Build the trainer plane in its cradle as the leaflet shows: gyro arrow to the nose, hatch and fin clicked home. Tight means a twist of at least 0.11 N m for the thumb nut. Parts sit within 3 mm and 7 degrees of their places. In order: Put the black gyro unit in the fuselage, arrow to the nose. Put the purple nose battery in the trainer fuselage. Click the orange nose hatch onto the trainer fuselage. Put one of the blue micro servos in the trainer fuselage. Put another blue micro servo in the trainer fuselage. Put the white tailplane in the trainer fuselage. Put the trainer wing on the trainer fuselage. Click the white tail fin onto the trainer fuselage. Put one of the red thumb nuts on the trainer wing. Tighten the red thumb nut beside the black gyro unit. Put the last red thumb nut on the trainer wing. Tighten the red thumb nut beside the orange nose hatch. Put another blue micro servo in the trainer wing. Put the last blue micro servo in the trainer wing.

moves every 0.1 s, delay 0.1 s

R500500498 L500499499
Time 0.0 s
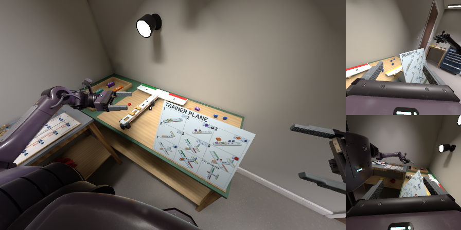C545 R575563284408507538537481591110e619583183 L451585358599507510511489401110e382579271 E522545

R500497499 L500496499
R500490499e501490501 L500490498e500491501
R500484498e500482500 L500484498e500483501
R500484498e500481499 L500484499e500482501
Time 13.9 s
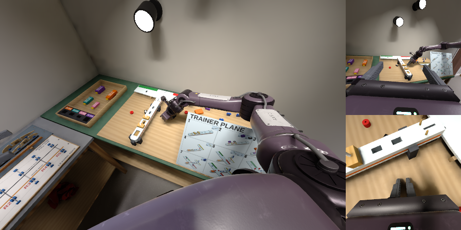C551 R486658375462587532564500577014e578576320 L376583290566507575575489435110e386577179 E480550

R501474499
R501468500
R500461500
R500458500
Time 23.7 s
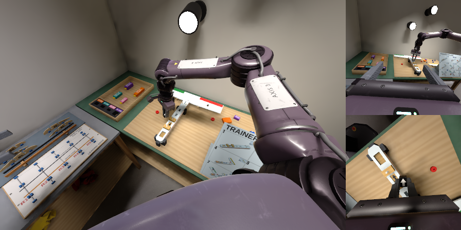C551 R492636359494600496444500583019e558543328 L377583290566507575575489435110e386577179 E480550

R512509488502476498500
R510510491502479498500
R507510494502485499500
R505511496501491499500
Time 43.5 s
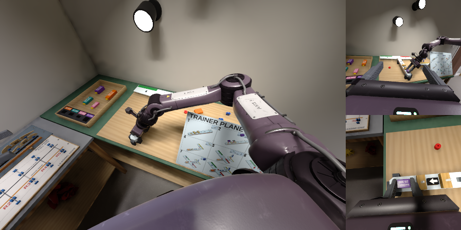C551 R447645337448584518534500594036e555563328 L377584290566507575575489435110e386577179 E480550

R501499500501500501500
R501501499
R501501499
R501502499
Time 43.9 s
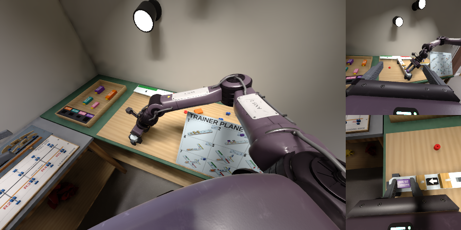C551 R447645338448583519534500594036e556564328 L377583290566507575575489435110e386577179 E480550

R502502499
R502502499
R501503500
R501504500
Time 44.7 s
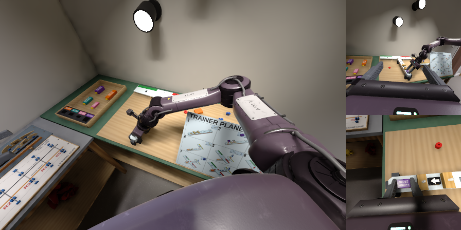C550 R447648338447583519534500594036e555565327 L377583290566507575575489435110e386577180 E480550

hold
R502501500500500500517
hold
hold
hold
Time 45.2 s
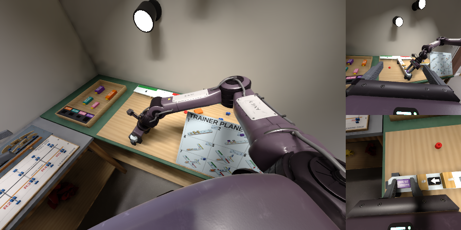C550 R447648338447582519534500594043e556565327 L377584290566507575575489435110e386577180 E480550

hold
hold
R501497498
R501492498
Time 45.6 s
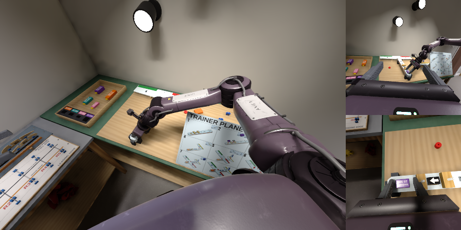C551 R447648337447583519534500594053e556565327 L377583290566507575575489435110e386577180 E480550

R501484501500500500500
R502476502
R507470508
R516467518
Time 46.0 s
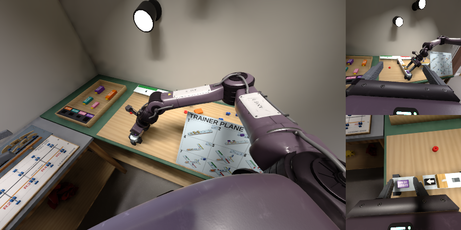C551 R448638339447583519534500594053e558560328 L377583290566507575575489435110e386577180 E480550

R525474527
R533488533
R538501535500503499500
R541508534499509499500
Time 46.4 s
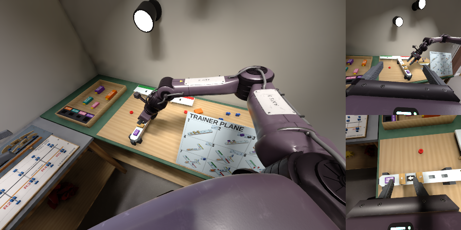C551 R461632353448583520535500594053e570557327 L377583290566507575575489435110e386577179 E480550

R541511531499514498500
R543513529499517498500e516499495
R545513528499518498500e518501494
R546512527499517498500e519505493
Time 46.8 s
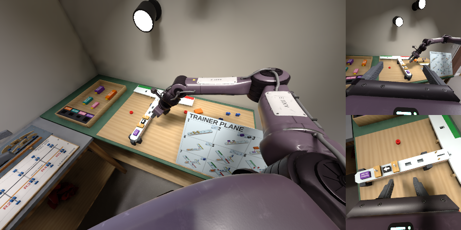C551 R480638367456585530557500582053e579557324 L376584290566507575575489435110e386577179 E480550

R547513525499517498500e517504493
R548511524499517499500e518502492
R549510522499516499500e519502491
R550510520500515500500e518502490
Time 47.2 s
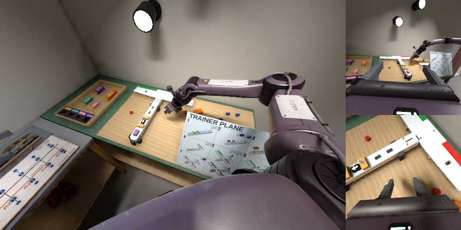C551 R500643377467586538575500566053e588559320 L376584290566507575575489435110e386577179 E480550

R550509519501515500500
R551508517501515500500
R551507516501514501500
R552506514501514501500
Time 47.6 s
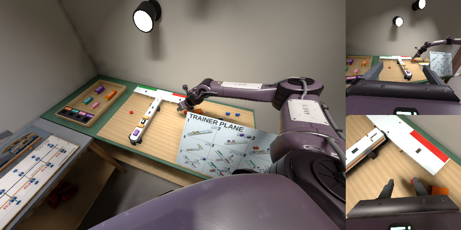C551 R520647385475586544587500549053e595559315 L376584290566507575575489435110e386577179 E480550

R553505512502514501500
R553505511503514501500
R546507508502511500500
R533509504501505500500
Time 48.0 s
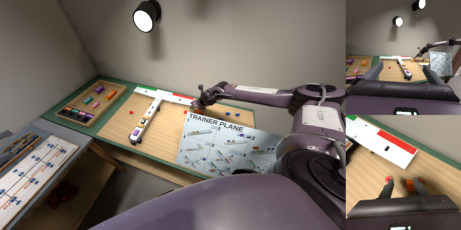C551 R542650390484584551595500530053e604560308 L376584290566507575575489435110e386577180 E480550

R520508502
R508504500
R502501499
hold
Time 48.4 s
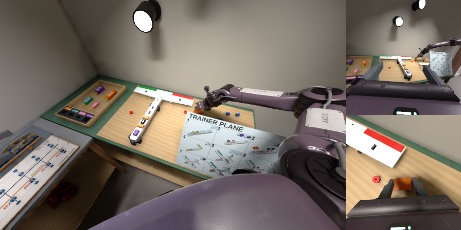C551 R549653391485584552596500528053e607560305 L376584290566507575575489435110e386577180 E480550

hold
hold
hold
R499499499
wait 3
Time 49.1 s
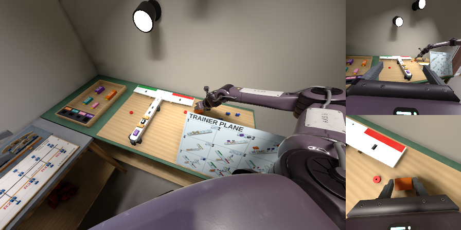C551 R549653391485584552596500528053e607560305 L376584290566507575575489435110e386577180 E480550

R501500499500500500521
hold
hold
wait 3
R500502499
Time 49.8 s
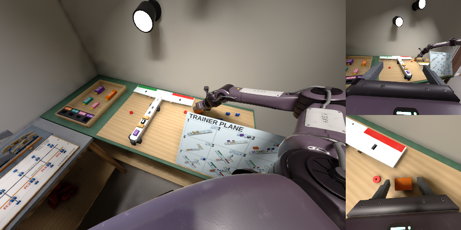C551 R549653391485584552596500528074e607560305 L376584290566507575575489435110e386577180 E480550

R498508499
R498514499
R499516499
R500514498
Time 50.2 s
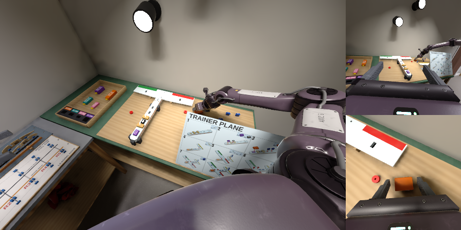C551 R548657391485584552596500528074e605562307 L376584290566507575575489435110e386577180 E480550

R500510499e495500505
R500506499e495499505
Re498500502
hold
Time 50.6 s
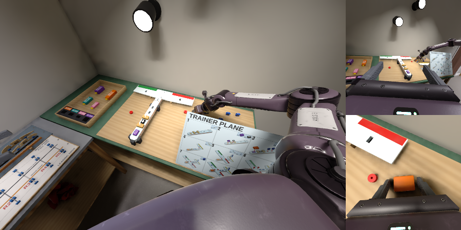C551 R548661391485584552596500528074e604562308 L376583290566507575575489435110e386577180 E480550

hold
R501499500500500500461
hold
hold
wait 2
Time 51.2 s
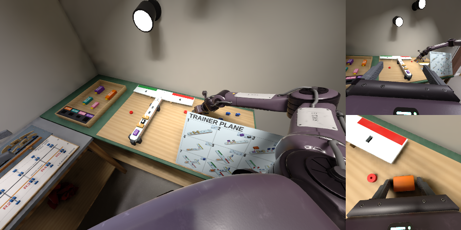C551 R548661391485584552596500528074e604562308 L376583290566507575575489435110e386577180 E480550

hold
hold
hold
hold
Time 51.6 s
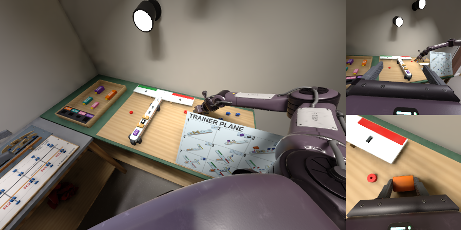C551 R548661391485584552596500528055e604562308 L376583290566507575575489435110e386577180 E480550

hold
R500497499
R500491499
R499484499
R495478498
R485474496499498500500
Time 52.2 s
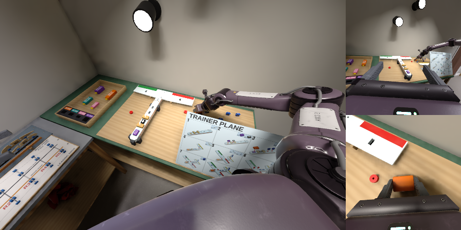C551 R547656391485584552596500528055e605560307 L376583290566507575575489435110e386577179 E480550

R471472493498493499500
R460473489497489499500
R456478487496488499500
R454482485496487498500
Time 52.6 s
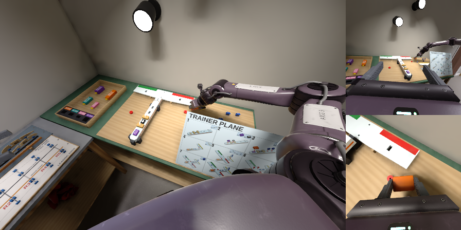C551 R533645387480586547592500539055e602558311 L376583290566507575575489435110e386577180 E480550

R454485484497486498500
R454486482497486499500e478495516
R455487480498487499500e476492516
R455488479499487499500e475494515
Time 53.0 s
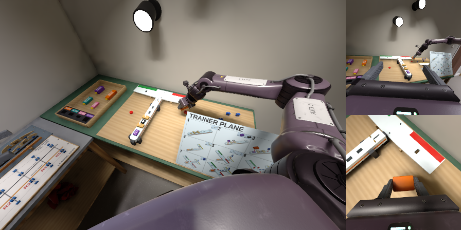C551 R513639380473589538582500557055e592556317 L376584290566507575575489435110e386577179 E480550

R456490479499487499500
R455489478499487500500
R456490476500487501500
R456491475501487502500
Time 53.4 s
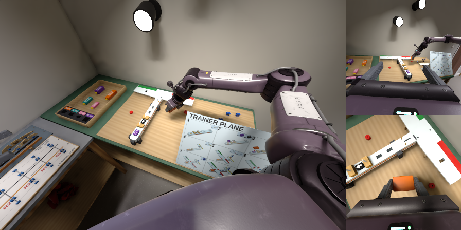C551 R493634371467589531569500572055e582554323 L376583290566507575575489435110e386577179 E480550

R457492474501487502500
R458493473501488502500
R458494472501488503500
R459496470502487503500e474498506
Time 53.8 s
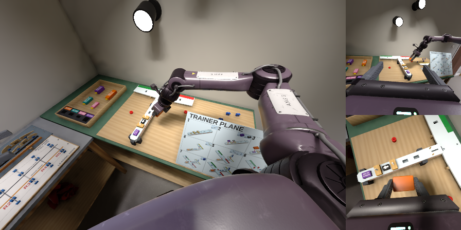C551 R476631361461588526556500583055e574554325 L376583290566507575575489435110e386577179 E480550

R460498469502487504500e476500505
R462502468502489504500
R464509467501491503500
R470516471501493503500
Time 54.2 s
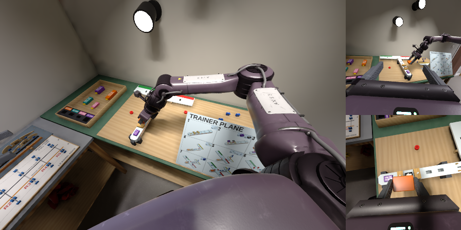C551 R455632345451585520538500593055e561557328 L377584290566507575575489435110e386577179 E480550

R480523480
R490524488
R497519494
R500512498
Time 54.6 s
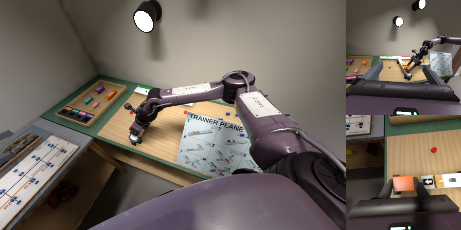C551 R447641338449584518534500594055e556563328 L377584290566507575575489435110e387577180 E480550

R501507498
R501503499
hold
R502500500
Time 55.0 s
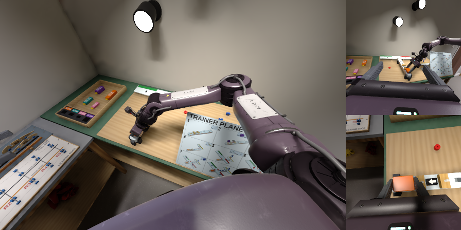C551 R447645338449584518534500594055e555564328 L377584290566507575575489435110e386577180 E480550

hold
hold
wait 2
R501500499
hold
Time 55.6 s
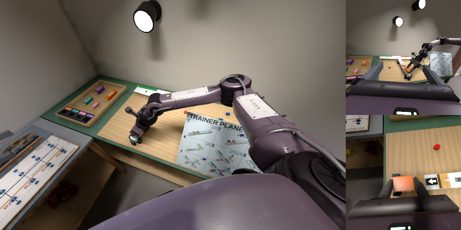C551 R447645338449584518534500594055e555564328 L377584290566507575575489435110e386577180 E480550

hold
hold
hold
hold
R502499499
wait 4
R502500499
hold
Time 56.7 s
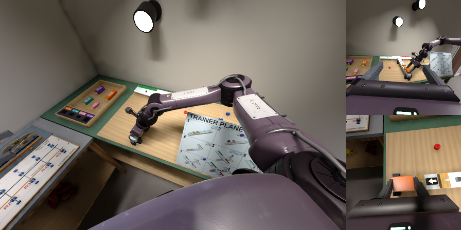C551 R447645338449584518534500594055e555564328 L377584290566507575575489435110e386577180 E480550

R501501499
R501501499
R501501499
R501501499
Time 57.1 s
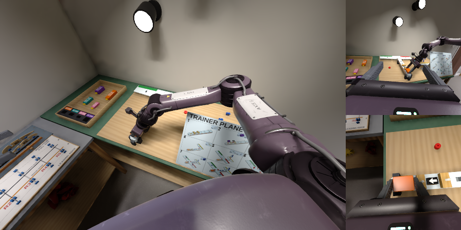C551 R447646337449584518534500594055e555564327 L377584290566507575575489435110e386577180 E480550

R501502499
R502503500
R502503500
R501503500
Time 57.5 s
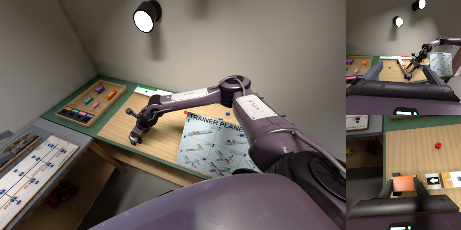C551 R447647337449584518534500594055e555565327 L377584290566507575575489435110e386577180 E480550

R501503500
R502503499
R502502499
hold
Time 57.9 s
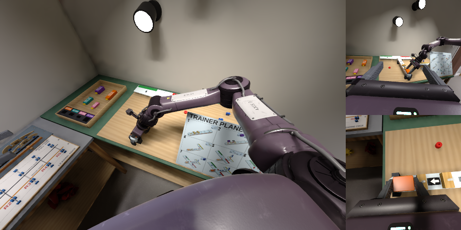C550 R447648338448584518534500594055e555566328 L377584290566507575575489435110e386577180 E480550

hold
R502499499
hold
R501500500
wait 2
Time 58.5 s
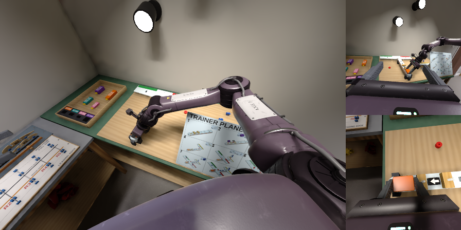C550 R447648338449584518534500594055e555566327 L377584290566507575575489435110e386577180 E480550

hold
R502501499
R502503499
R502506499
R502508499
R502511499
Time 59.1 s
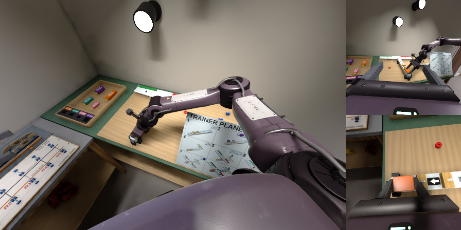C550 R447648338448583519534500594055e555566328 L377584290566507575575489435110e386577180 E480550

R502513499
R502515499
R503517499499500498500
R503518499
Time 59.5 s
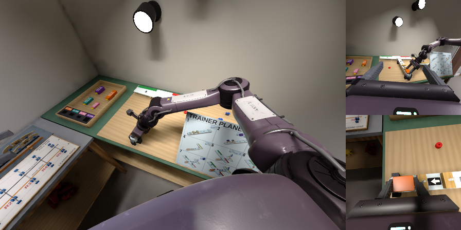C550 R446649338447583519534500594056e554567328 L376584291566507575575490435110e385577181 E480550

R503520499
R501500500500500499500
R502500500499500498500
hold
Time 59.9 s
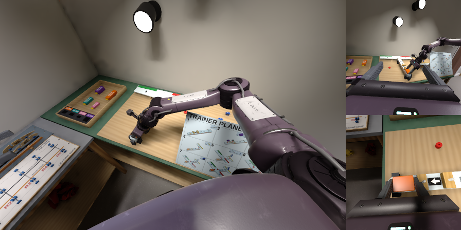C551 R447648338448583519534500594056e555566327 L376584291566507575575489435110e386577180 E480550

R502501498500500500500
hold
hold
hold
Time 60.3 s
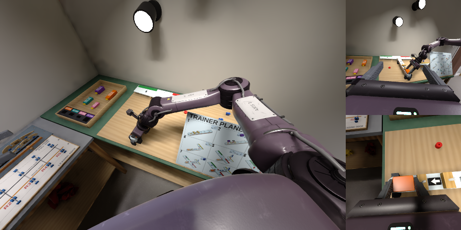C550 R447649338448583519534500594056e555566327 L377584290566507575575489435110e386577180 E480550

R502501497499500498510
R502501497499500498506
R502501497
hold
